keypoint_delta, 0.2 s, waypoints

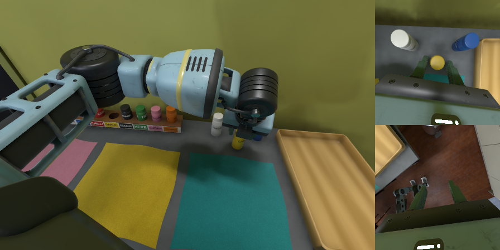R 490 266 -94, 0 100 0, 88 0 -48, 54. L 160 362 351, 14 91 39, 94 0 -35, 46. Base. Head 29 43. Camera 425, 0 68 73, 100 0 0

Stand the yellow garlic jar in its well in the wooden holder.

R499500499502501502502500502 L502509504499499500499499499 B500500500 E498500
